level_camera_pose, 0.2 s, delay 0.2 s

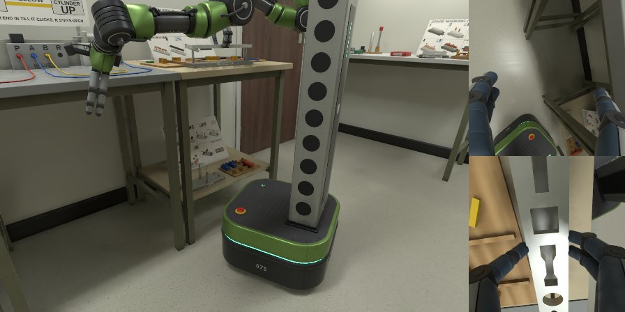R -61 29 1372, 1 100 -1, 63 -1 -77, 49, tips 0 -32 144, 12 34 146, -12 34 146. L -382 152 781, -42 90 15, -35 -31 88, 126, tips 0 75 145, 12 -74 147, -12 -74 147. Base. Camera 974, 0 39 92, 100 -1 0
R485507593501600499563499423049t500500500i500500500m500500500 L404538445458590515465469588126t500500500i500500500m500500500 B500500500

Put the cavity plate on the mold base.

R485510593501600499563499423035t500532488i500472492m500472492 L405538445458590515465469588126
